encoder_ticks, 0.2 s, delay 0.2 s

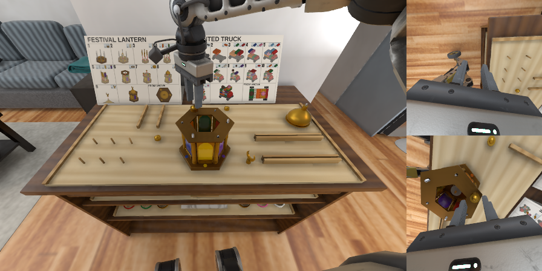R joints 120 11 -120 74 -54 78 116, 500 -46 186, 0 0 -100, 90 43 0, 36. L joints 109 91 -91 120 -81 106 -84, 311 399 184, 0 0 -100, 91 -40 0, 33. Torso joints 353. Base. Head -9 46. Camera 120 -12 427, 69 -11 -72, -16 -99 0
3410,2168,681,2893,1429,2932,3371,36,3286,3087,1017,3416,1126,3251,1096,33,353,0,0,2048,1945,2570

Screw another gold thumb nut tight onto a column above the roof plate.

3441,2298,717,3033,1379,2957,3010,36,3218,2907,987,3397,1105,3145,1629,33,354,0,0,2048,1945,2570
